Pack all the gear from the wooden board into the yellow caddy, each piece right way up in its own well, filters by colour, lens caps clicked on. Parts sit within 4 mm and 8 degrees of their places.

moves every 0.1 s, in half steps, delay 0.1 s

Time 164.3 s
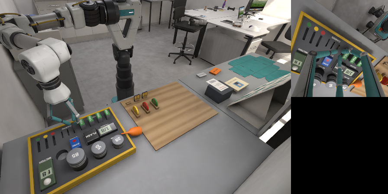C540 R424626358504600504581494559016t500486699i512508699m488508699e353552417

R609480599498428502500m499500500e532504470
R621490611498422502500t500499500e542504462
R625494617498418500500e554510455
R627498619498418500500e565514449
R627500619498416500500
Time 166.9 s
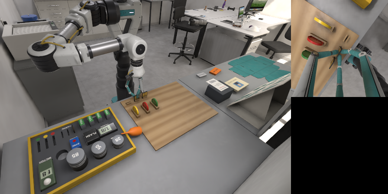C540 R490638417500600501445500584007t500491700i509505700m491506699e402568392

Rt500499500i500499500m504497500
Ri501500500m504497500
Rt500506498i493496497m506496497
Rt500519492i478487489m520488489
Rt500530486i465479479m533480479
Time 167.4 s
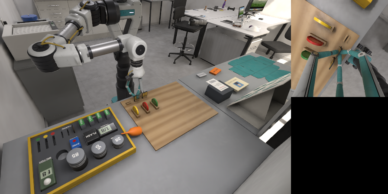C540 R490638417501600501445500584002t500491699i506504699m496503699e401568392

Rt500532484i462477476m537477476
Rm536478477
R500488504t500530486
R500472504
R498450500500502500500
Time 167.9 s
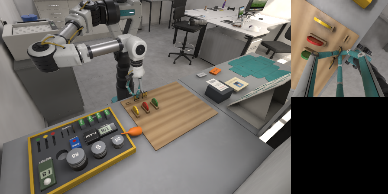C540 R490637417501600500445500584000t500493698i504504698m497504698e401568392

R494428496500504500500
R476414480500516500500
R450408457500532502500
R421418431500550502500
R397440411500564502500
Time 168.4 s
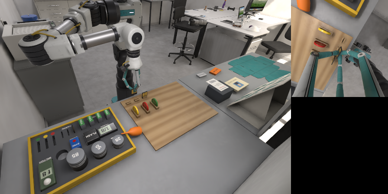C540 R485623412501600500455500589000t500494698i504504698m497504698e397561392

R385464399500572500500e365464554
R379484395500576500500
R377492393500576500500
R377498393500576502500
R377498391500576502500
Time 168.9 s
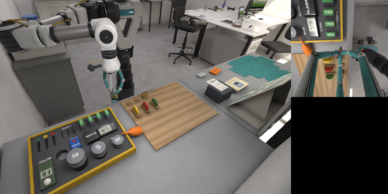C540 R461617391501600501504499600000t500494698i504504698m497504698e372554402

R377498391500578502500
R375498391498578502500
R375498393498578502500
R377502393498576502500
R381510395498574502500
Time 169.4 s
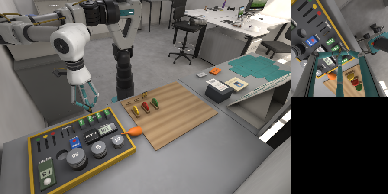C540 R435617369501600501556499583000t500494698i504504698m497504698e357551413

R395524409500564502500
R419540433498550500500
R450550459498532500500
R474554480
R490542494498508502500
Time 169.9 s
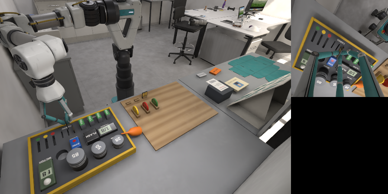C540 R417626353501600501583499556000t500494698i504504698m497504698e352552418

R498526500
hold
hold
hold
hold
R500498502500500498500
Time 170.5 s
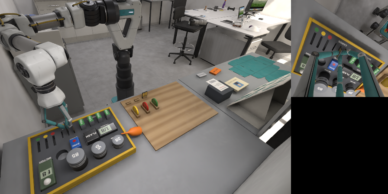C540 R417629352500600500584500555000t500494698i504504698m497504698e352552418

R500502502500504494500
R498506500500506492500
R498510502
R500510502500504496500
R502512502
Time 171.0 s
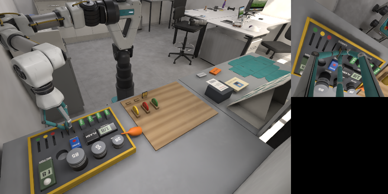C540 R417631352504600500585497553000t500494698i504504698m497504698e351552419

R502512502
R502512502
R502512504
R500512504
R500512504
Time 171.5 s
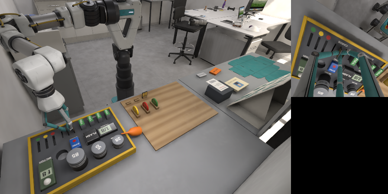C540 R417634352504600500585496552000t500494698i504504698m497504698e351553419

R500510502
R502510502
R502510502
R502508504
R500504502
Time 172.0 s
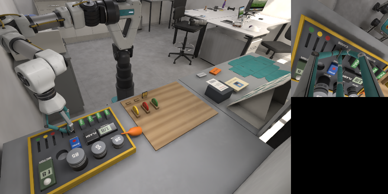C540 R417637352504600501585496552000t500494698i504504698m497504698e351553419

hold
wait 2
Rt500523490i471483484m528482484
R500496504t500508497i490494496m510494496
Rt500499500i501500500m499500500
Rt500499500i501500500m499500500
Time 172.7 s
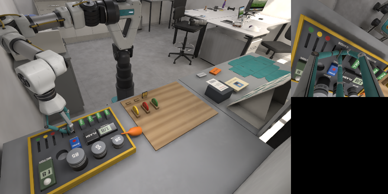C540 R417637352504600500585496552000t500492698i505504699m497504699e351553419

Rt500499500i501501500m499501500
R502494502t500499500i501501500m499501500
R502478502t500498500i502501500m498501500
R502460504t500498499
R510440510500494500500t500499500i502501500m498501500
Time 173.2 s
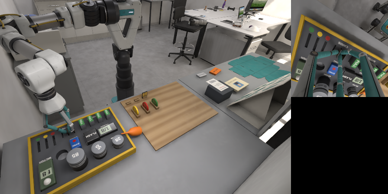C540 R417636352504600500585496552007t500489698i507506699m494506699e351553419

R522432522500488500500t500498501i504501500m495502500
R553438547500472500500t500497501i505502500m494502500e506488492
R583452573500456502500
R609468595500442502500i502501501
R621482607500434502500t500499501
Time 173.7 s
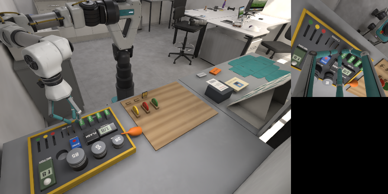C540 R426625360504600501575497566017t500485699i513508699m488508699e352551418

R625490611500430502500m499500500
R627494613500430500500
R629496615500430500500e565514447
R629496615500430500500e575514443
R629496615500430500500e591514439
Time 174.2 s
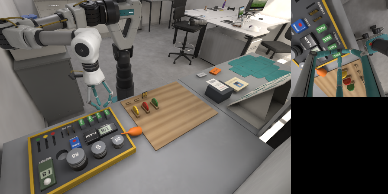C540 R452623382502600501536498593019t500485700i513508700m487508699e361554409

R627496615500430500500
R627496613498430500500
R627498615498430500500
R627500615498430500500
R627502613498432500500e650518456
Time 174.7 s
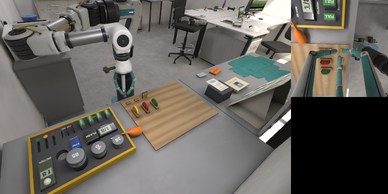C540 R480623406500600501482499598019t500485700i513508700m487508699e390559394

R621508609500436500500e648516466
R609518599500442500500
R579530571500458498500
R546538543500474498500
R520532522
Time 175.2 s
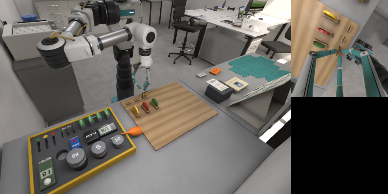C540 R500627423500600500449499586019t500485700i513508700m487508699e414562389

R506518510
hold
hold
hold
R500514502
R500528502500498500500t500504500i497498500m501499501
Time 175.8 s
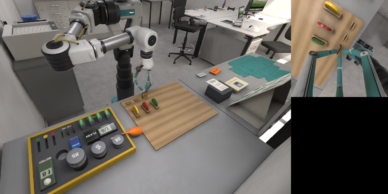C540 R501630424501600501446500584019t500485700i513508700m487508699e417565389

R500542502t500506500i495497500m503498501
R500542502t500506500i495497500m504497500
R500532502t500506500i495497500m505497500
Rt500506500i495497500m505497500
Rt500501500i500499500m505497500
